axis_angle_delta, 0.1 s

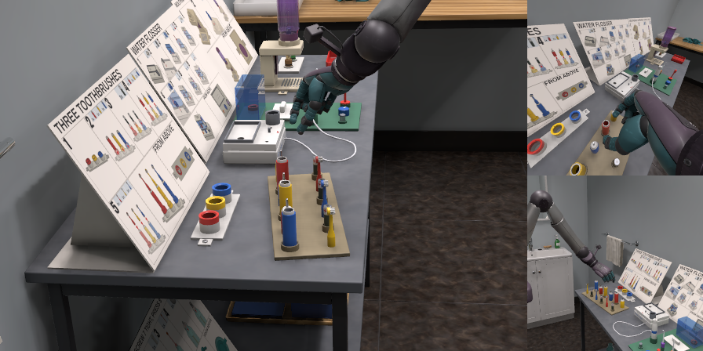R 566 -194 164, 49 5 -87, 10 -100 0, 25, tips 15 17 124, 16 71 125, 6 43 74, -10 40 66, -21 39 59. Base. Camera 817 1308 718, -11 -91 -40, -99 14 -5

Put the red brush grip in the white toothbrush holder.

position: -0.1 -0.6 -1.0; rotation: -0.20 -0.05 0.98 1.6; gripper: 2.0; thumb: 0.0 0.8 -0.1; index: 0.1 -0.7 -0.1; middle: 0.0 0.0 0.0; ring: 0.0 0.0 -0.1; little: 0.1 0.0 0.0
base: 0.0 0.0 0.0
